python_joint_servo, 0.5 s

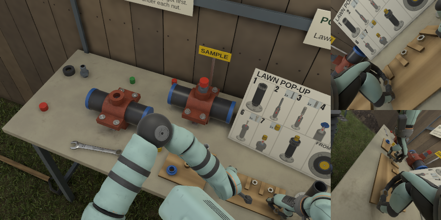R joints 60 81 -49 120 110 -58 -2, 474 -203 16, 0 0 -100, 41 91 0, 6, tips 15 26 90, 15 51 92, 6 37 54. L joints 133 26 -118 107 87 -67 141, 508 -29 16, 0 0 -100, -100 -6 0, 6, tips 15 -26 90, 15 -51 91, 5 -37 54. Torso joints 149. Base. Camera -20 -16 1018, 58 25 -77, 39 -92 -1
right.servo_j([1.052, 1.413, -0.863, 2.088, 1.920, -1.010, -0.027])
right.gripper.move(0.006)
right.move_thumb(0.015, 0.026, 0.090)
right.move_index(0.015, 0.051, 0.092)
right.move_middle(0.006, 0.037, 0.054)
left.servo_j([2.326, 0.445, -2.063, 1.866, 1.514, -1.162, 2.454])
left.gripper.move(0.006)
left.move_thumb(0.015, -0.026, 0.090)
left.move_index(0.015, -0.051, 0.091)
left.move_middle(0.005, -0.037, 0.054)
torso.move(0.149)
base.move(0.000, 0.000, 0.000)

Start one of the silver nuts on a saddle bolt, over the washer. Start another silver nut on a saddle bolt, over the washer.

right.servo_j([1.233, 1.326, -0.877, 2.124, 1.999, -1.154, 0.101])
right.gripper.move(0.000)
right.move_thumb(0.015, 0.032, 0.088)
right.move_index(0.016, 0.043, 0.088)
left.servo_j([2.306, 0.693, -2.005, 1.900, 1.395, -0.888, 1.838])
left.gripper.move(0.000)
left.move_thumb(0.015, -0.032, 0.087)
left.move_index(0.016, -0.044, 0.088)
left.move_middle(0.005, -0.037, 0.053)
torso.move(0.150)
